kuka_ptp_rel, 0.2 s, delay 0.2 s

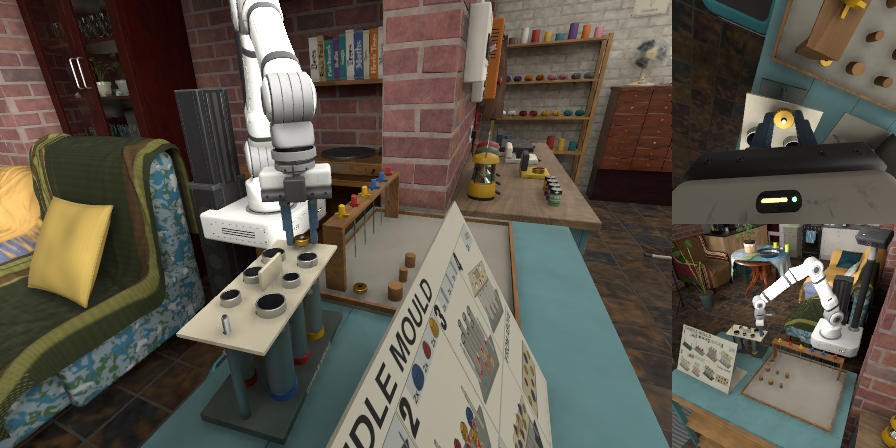R joints 49 23 102 0 56 -165, 398 -392 176, 0 0 -100, 90 43 0, 30. Torso joints 502. Base. Camera 667 -841 416, -38 84 -39, 92 40 -5

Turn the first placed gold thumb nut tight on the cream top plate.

PTP_REL {A1 -0.02, A2 -0.05, A3 0.07, A4 -0.04, A5 -0.10, A6 11.50}
GRIP(23.3)
